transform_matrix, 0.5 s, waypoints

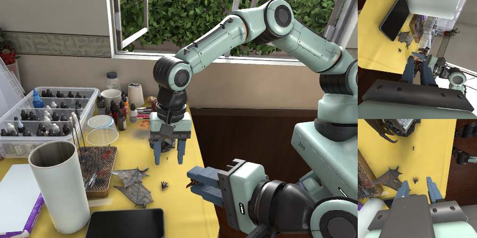R 482 -9 72, 0 7 -100, -100 -3 0, 48. L 438 146 155, 58 -71 -40, 27 -30 92, 21. Camera 517 427 459, -10 -85 -52, -99 8 7
right matrix: 0.032 -0.999 -0.003 0.482 -0.997 -0.032 0.071 -0.009 -0.071 0.001 -0.997 0.072; gripper: 0.048
left matrix: 0.774 0.266 0.575 0.438 0.633 -0.300 -0.713 0.146 -0.017 0.916 -0.400 0.155; gripper: 0.021

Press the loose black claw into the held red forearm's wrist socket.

right matrix: 0.119 -0.993 -0.006 0.495 -0.993 -0.119 -0.005 0.012 0.004 0.007 -1.000 0.046
left matrix: 0.725 0.343 0.597 0.424 0.666 -0.128 -0.735 0.176 -0.176 0.930 -0.322 0.165; gripper: 0.001
